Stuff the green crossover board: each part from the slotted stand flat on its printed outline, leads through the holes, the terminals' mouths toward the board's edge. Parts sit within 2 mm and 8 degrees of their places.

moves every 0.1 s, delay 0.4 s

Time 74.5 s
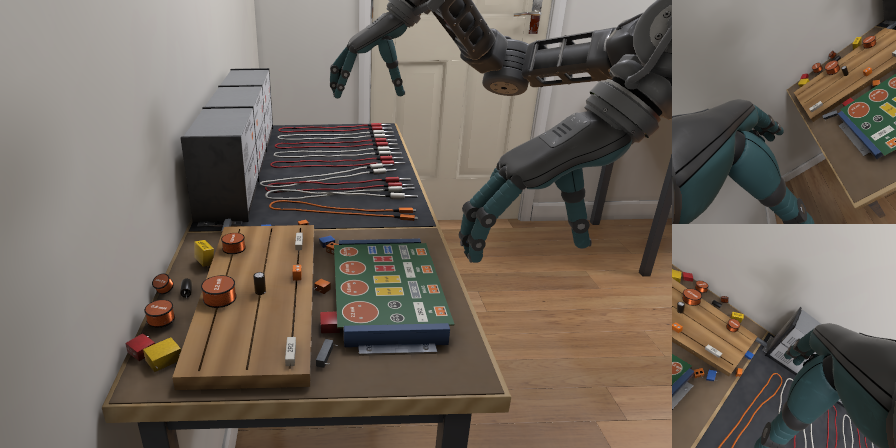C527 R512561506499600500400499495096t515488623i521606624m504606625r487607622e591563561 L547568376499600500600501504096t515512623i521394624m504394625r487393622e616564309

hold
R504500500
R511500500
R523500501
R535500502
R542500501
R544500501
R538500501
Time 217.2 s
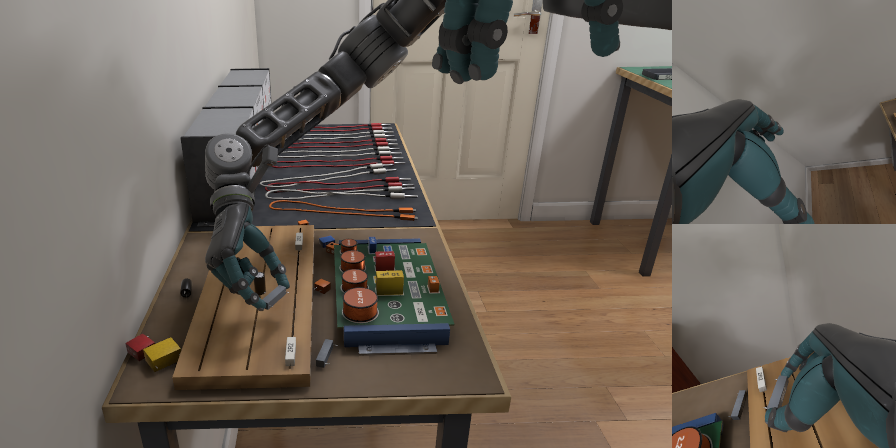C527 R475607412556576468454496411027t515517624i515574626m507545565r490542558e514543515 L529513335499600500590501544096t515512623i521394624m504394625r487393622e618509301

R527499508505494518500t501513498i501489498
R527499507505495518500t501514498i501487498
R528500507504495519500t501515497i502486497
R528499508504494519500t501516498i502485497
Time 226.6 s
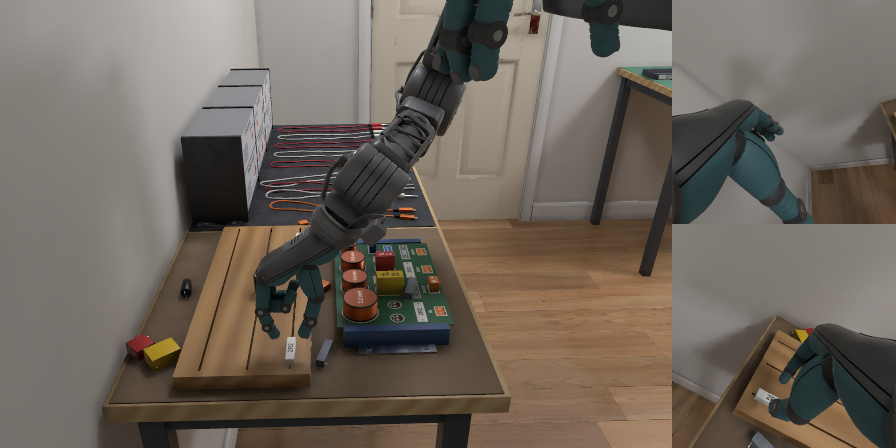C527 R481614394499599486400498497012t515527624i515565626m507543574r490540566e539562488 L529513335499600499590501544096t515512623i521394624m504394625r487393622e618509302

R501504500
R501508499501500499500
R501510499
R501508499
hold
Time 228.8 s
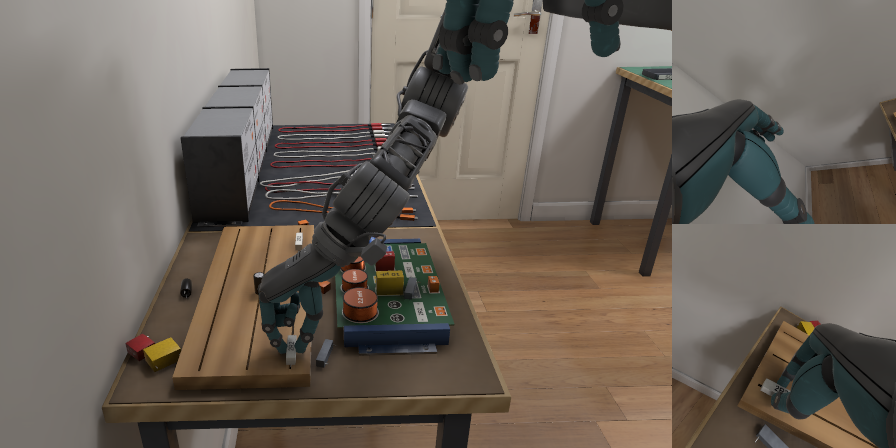C527 R482617394499599487400499497000t515536624i516557625m507544570r490540561e539562488 L529513335499600500590501544096t515512623i521394624m504394625r487393622e618509302

Rm500500497r500501498
hold
R500498500m500501498r500501499
R501491500
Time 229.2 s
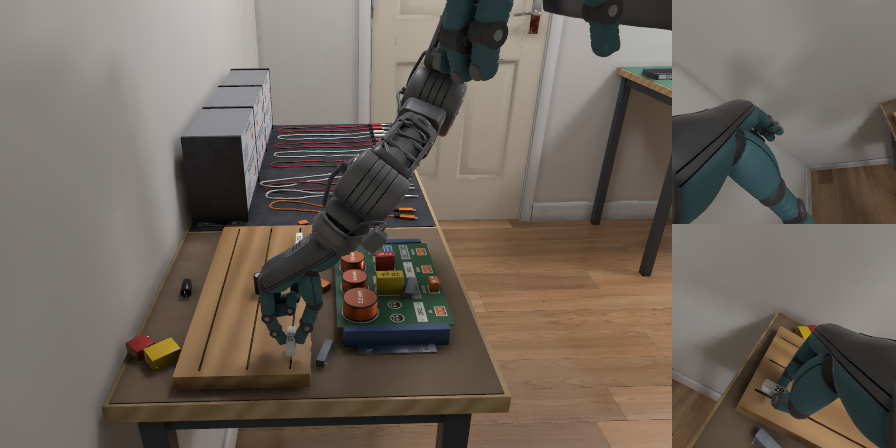C527 R482614394499599487400499497000t515535624i516557625m507544566r490541558e539562488 L529513335499600500590501544096t515512623i521394624m504394625r487393622e618509302

R504483502
R516481508
R530484515e512504521
R544491521500501500500e519505528
R550496524e524505531
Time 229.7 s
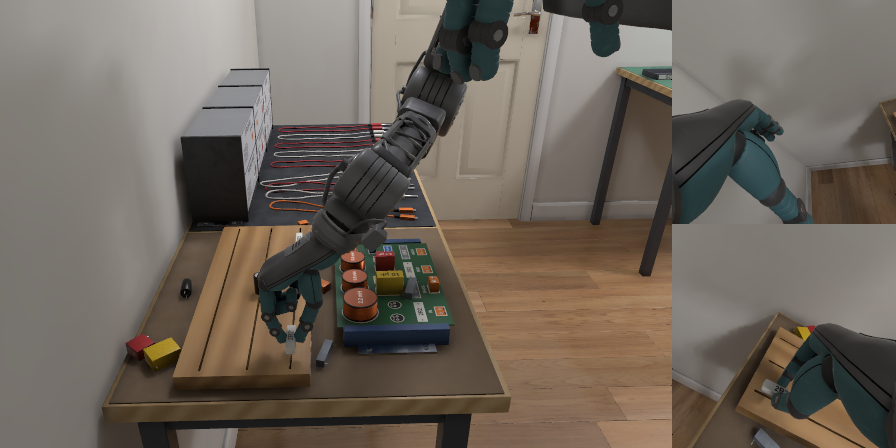C527 R482612394499599487400499497001t515535624i516557625m507545564r490542556e539562489 L529513335499600500590501544096t515512623i521394624m504394625r487393622e618509302

R553499525499500499500e527503532
R553500525499500499500e527501532
R552500525e527499530
R551502524e526497528
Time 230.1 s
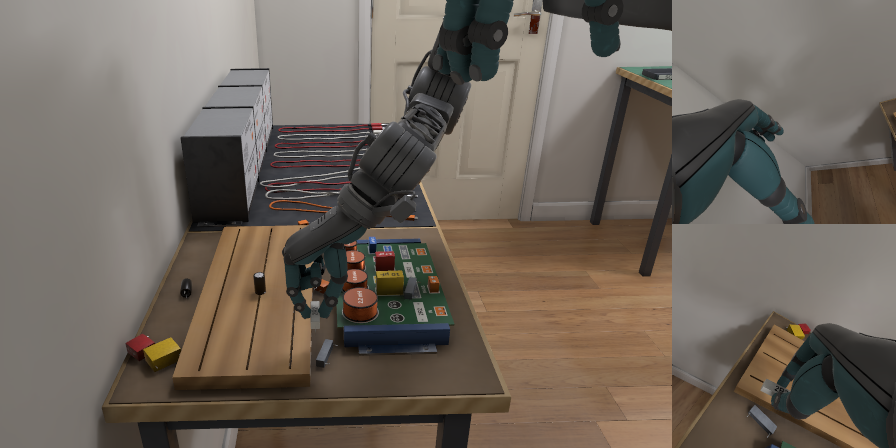C527 R495606401499599486400499498001t515535624i516557625m507545564r490542556e546564499 L529513335499600500590501544096t515512623i521394624m504394625r487393622e618509301

R544508521e522496524
R534515516500500500500e517496519
R519519509
R508518504
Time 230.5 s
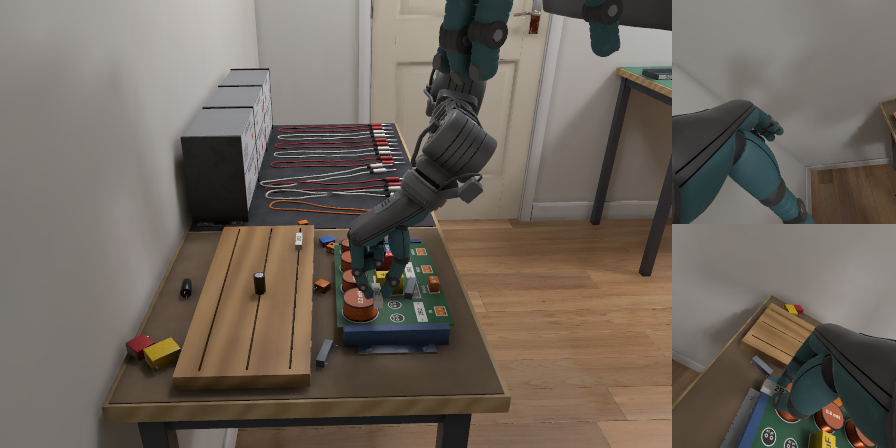C527 R516606411499599485400499498001t515536624i516557625m507545564r490542556e557564511 L529513335499600500590501544096t515512623i521394624m504394625r487393622e618509301

R501512501
R500506500
R500503500
hold
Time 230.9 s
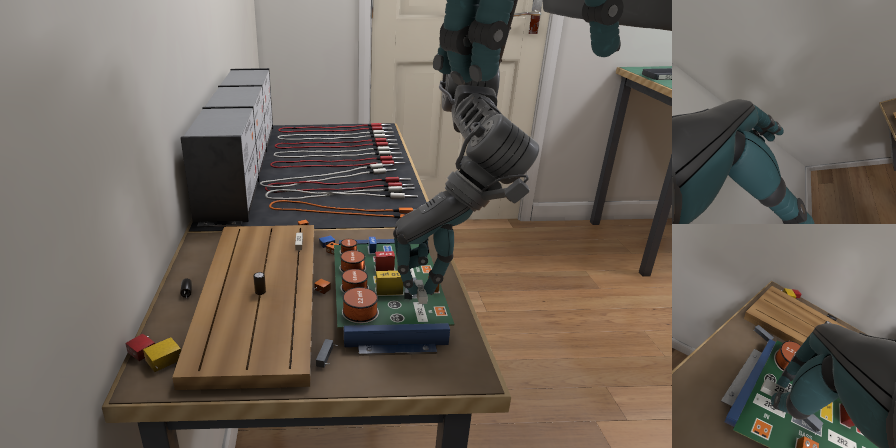C527 R528612417499599485400499498001t515535624i516557625m507545564r490542556e561563517 L529513335499600500590501544096t515512623i521394624m504394625r487393622e618509301

hold
hold
R499501500501501500500
R498502499
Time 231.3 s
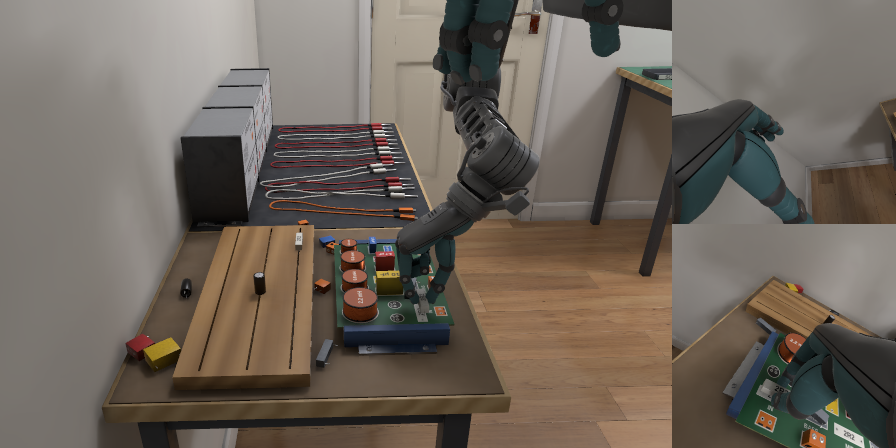C527 R528614417499599485400499498001t515535624i516557625m507545564r490542556e562563516 L529513335499600500590501544096t515512623i521394624m504394625r487393622e618509302

R499502499
R500502500
R500502501
R500502500
R500502500t502513496m500500499r500501500
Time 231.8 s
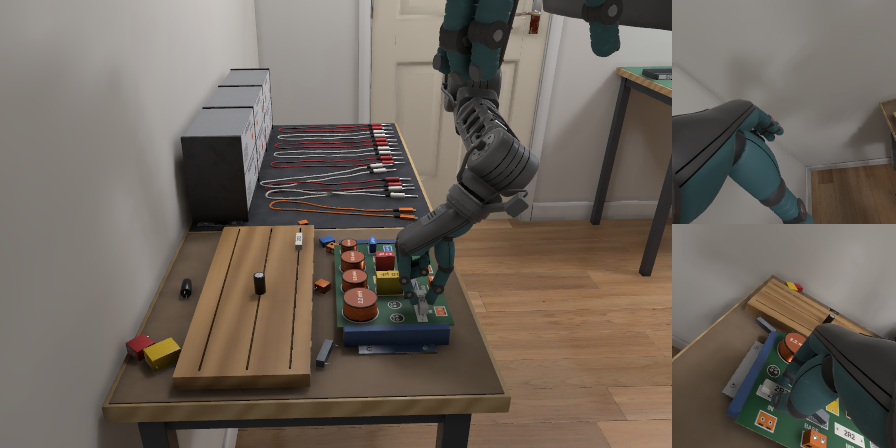C527 R527615417499599486400499499001t515535624i516557625m507545564r490542556e562563516 L529513335499600499590501544096t515512623i521394624m504394625r487393622e618509302

R500502500
R500502500
R500502500
hold
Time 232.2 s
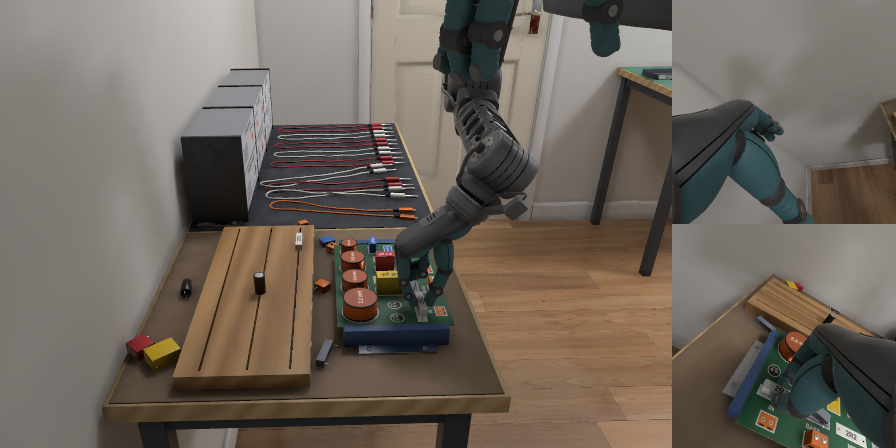C527 R527616417499599486400499499001t515536624i516557625m507545564r490542556e562563516 L529513335499600500590501544096t515512623i521394624m504394625r487393622e618509302

hold
hold
R500502500
R500503500
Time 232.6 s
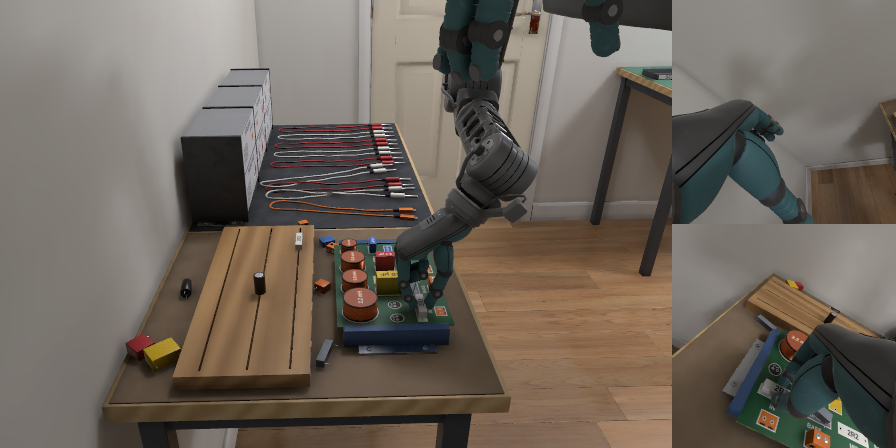C527 R527617417499599486400499499001t515536624i516557625m507545563r490543556e562563516 L529513335499600500590501544096t515512623i521394624m504394625r487393622e618509302

R500503500
R500502500t501510497i501491497
R500502500t500503499i500497499
Rt500499500i500501500
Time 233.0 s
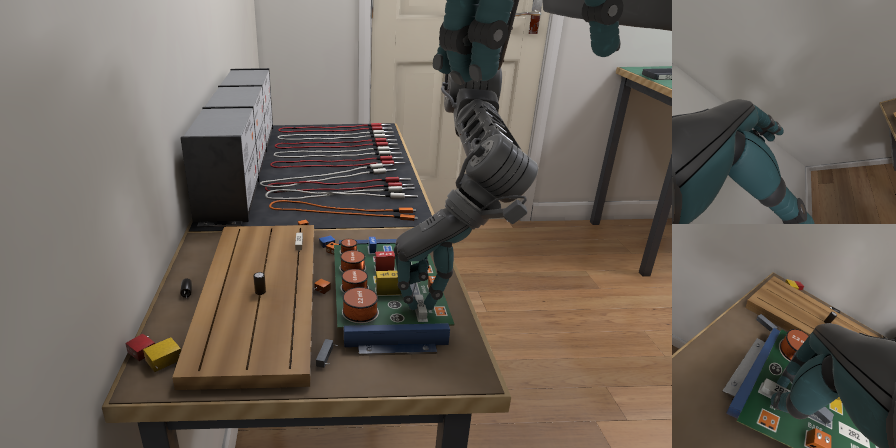C527 R528617417499599486400499499001t515536624i516557625m507545563r490543556e562563516 L529513335499600500590501544096t515512623i521394624m504394625r487393622e618509302

Rt500497500i500503500
Rt500495500i499505500
hold
Rm500500501
Rt500498500i500501500
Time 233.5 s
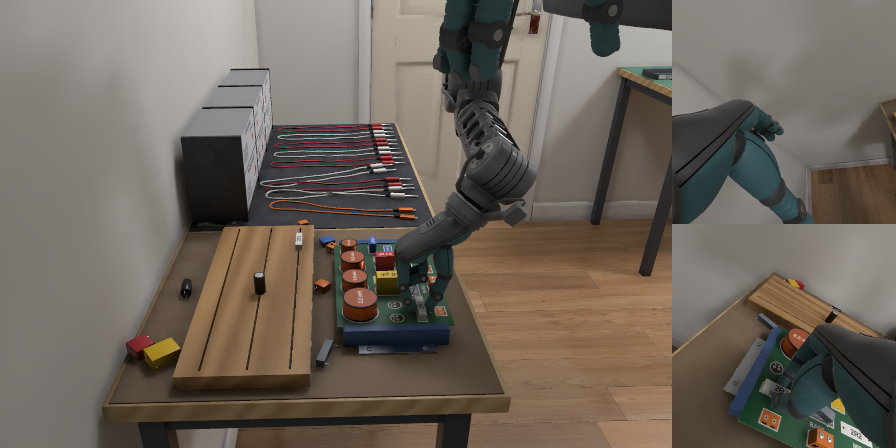C527 R527618417499599486400499499004t515534624i516559625m507545563r490543556e562563515 L529513335499600500590501544096t515512623i521394624m504394625r487393622e618509302

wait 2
R500490500t500496500i500504500m500500502r500499503
R498480500m500498504r500499505
R486474503502499500500m500499503r500499505
R471476507503499500500i500502500m499499506r500499505e481497503
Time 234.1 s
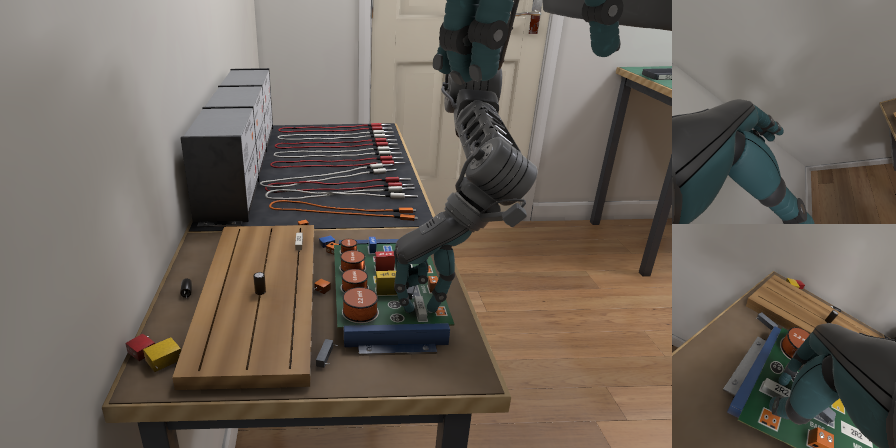C527 R528618417499599486400499499010t515530624i515564625m507545563r490543556e562563515 L529513335499600500590501544096t515512623i521394624m504394625r487393622e618509302

R455484510504498501500m499500505r500499504e473496505
R445494513504497501500r500498504e470494505
R441500514505497500500m500500502e470493505
R441500515505497500500m500500502e470492504
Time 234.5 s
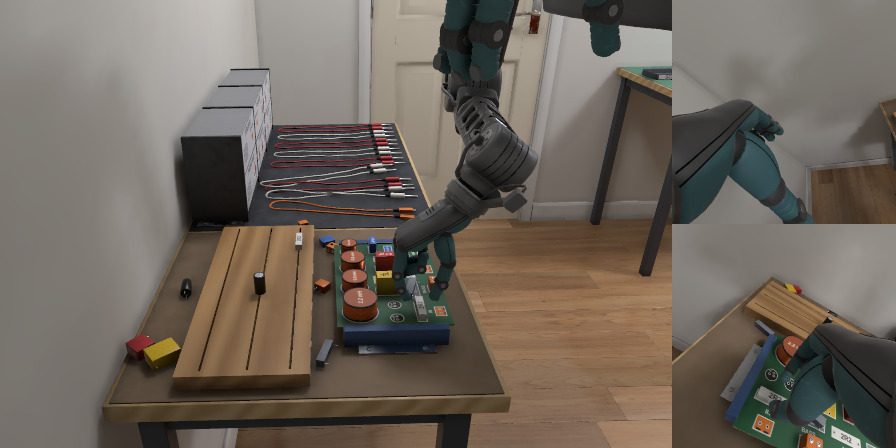C527 R524610418499599488400499498014t515526624i515567625m507544567r490542561e559562516 L529513335499600500590501544096t515512623i521394624m504394625r487393622e618509302

R441500514504497501500m500500502e470491502
R441500514504497501500m500500502
R441500514505497501500
R441500514505497500500m500501501
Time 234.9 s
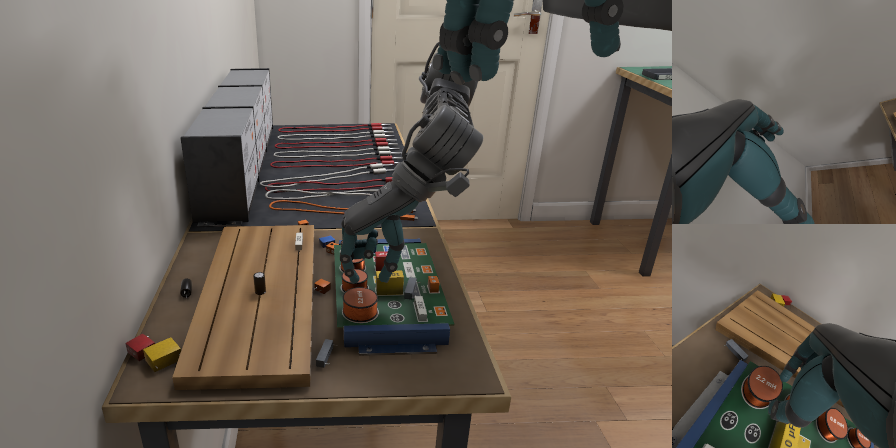C527 R503608423499600494400499494015t515526624i515569625m506543572r490540566e547560518 L529513335499600500590501544096t515512623i521394624m504394625r487393622e618509302

R441500514505497500500
R441500515504497501500
R441500515504497501500e472488494
R442500515504497501500e472487492
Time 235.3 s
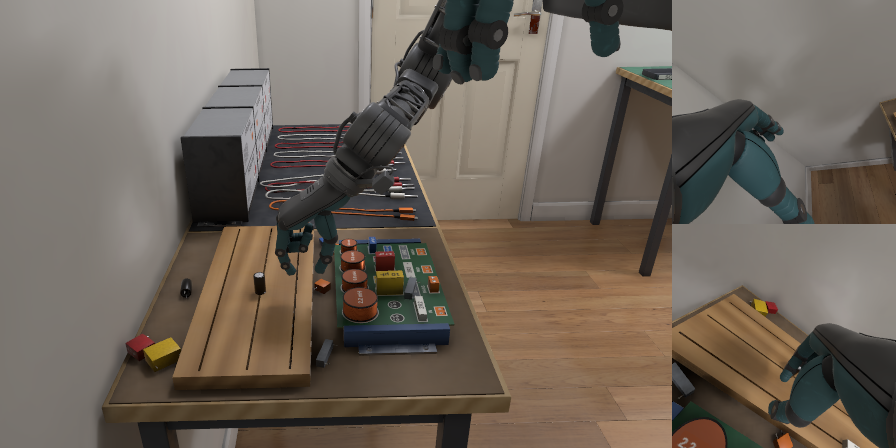C527 R479608428499600500401499490015t515526624i515569625m506543574r490540566e536556517 L529513335499600499590501544096t515512623i521394624m504394625r487393622e618509302

R441500514505497501500e473487488
R445503513505497501500
R459515510
R474526507502499500500
